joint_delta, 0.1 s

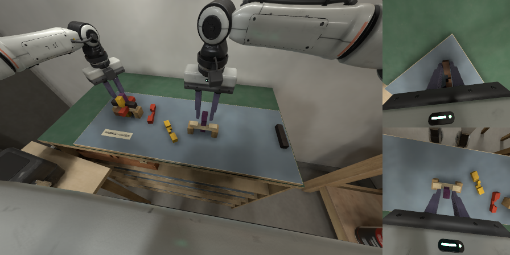R joints 103 10 -95 85 103 -88 -104, 449 11 103, 0 0 -100, 3 100 0, 35. L joints 94 51 -100 66 -85 86 -105, 555 412 33, 0 0 -100, 87 -50 0, 24. Torso joints 355. Base. Head 9 53. Camera 143 11 435, 59 9 -80, 15 -99 0

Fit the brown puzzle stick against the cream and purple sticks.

L501500500500500501500476
